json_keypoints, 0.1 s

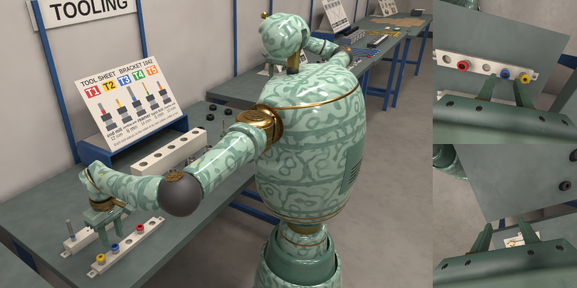R 370 -459 1069, 1 1 -100, 100 -5 1, 54. L 352 564 891, 0 -1 -100, 0 100 -1, 38. Base. Camera -358 976 1602, 53 -69 -48, -80 -59 -4
{"right": {"points": [369.5, -459.7, 1188.6, 333.3, -457.3, 1068.3, 407.7, -460.6, 1068.9]}, "left": {"points": [351.6, 565.1, 1010.7, 351.6, 593.3, 890.5, 351.5, 535.2, 890.9]}, "base": [0.0, 0.0, 0.000]}

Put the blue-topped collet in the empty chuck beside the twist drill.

{"right": {"points": [369.6, -460.0, 1188.4, 333.4, -457.6, 1068.1, 407.8, -461.0, 1068.7]}, "left": {"points": [351.1, 565.2, 1010.3, 351.3, 594.1, 890.2, 351.3, 536.0, 890.3]}}
